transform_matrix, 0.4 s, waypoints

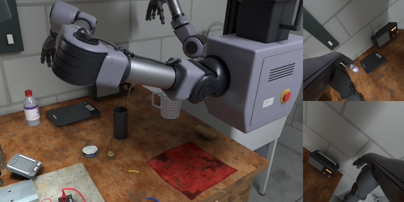R 637 -75 425, 0 0 -100, 100 0 0, 96, tips 15 -12 123, 26 105 124, 5 106 125, -16 106 122, -40 102 103. L 461 453 324, 0 0 -100, -100 0 0, 96, tips 15 12 123, 26 -105 124, 5 -106 125, -16 -106 122, -40 -102 103. Base. Camera -495 755 659, 73 -53 -43, -58 -82 3
right matrix: 0.000 1.000 0.000 0.637 1.000 0.000 0.000 -0.075 0.000 0.000 -1.000 0.425; gripper: 0.096; thumb: 0.015 -0.012 0.123; index: 0.026 0.105 0.124; middle: 0.005 0.106 0.125; ring: -0.016 0.106 0.122; little: -0.040 0.102 0.103
left matrix: 0.000 -1.000 0.000 0.461 -1.000 0.000 0.000 0.453 0.000 0.000 -1.000 0.324; gripper: 0.096; thumb: 0.015 0.012 0.123; index: 0.026 -0.105 0.124; middle: 0.005 -0.106 0.125; ring: -0.016 -0.106 0.122; little: -0.040 -0.102 0.103
base: 0.000 0.000 0.000

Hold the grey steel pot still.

base: -0.008 0.002 0.006
